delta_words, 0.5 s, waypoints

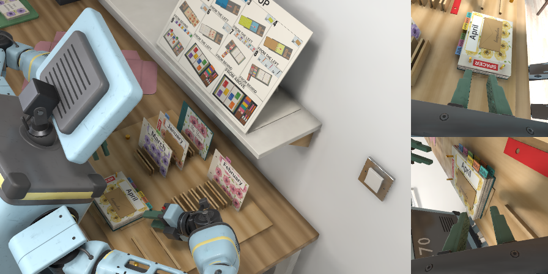R -13 1314 931, -73 53 43, 55 83 -8, 34. L -179 1290 1137, 42 68 -60, -82 0 -57, 24. Base. Camera 1380, 7 72 69, 99 -10 0

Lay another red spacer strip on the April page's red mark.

R right 40 down 10 near 10 tipnear 2 ccw 22 tipright 26 L right 1 up 1 away 1 B500500500
